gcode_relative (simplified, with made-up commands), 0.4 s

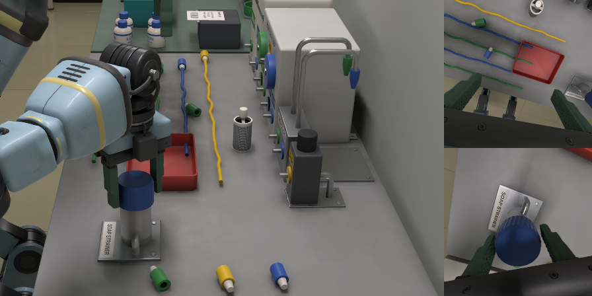R 351 -366 97, 1 0 -100, 89 46 1, 68. L 428 -57 275, 0 0 -100, 0 -100 0, 110. Camera 295 -1369 721, 17 86 -48, 98 -17 3

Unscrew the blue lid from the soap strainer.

T1 G91 G1 X0.0 Y0.0 Z0.0 A0.4 B0.0 C-46.0 S67.9
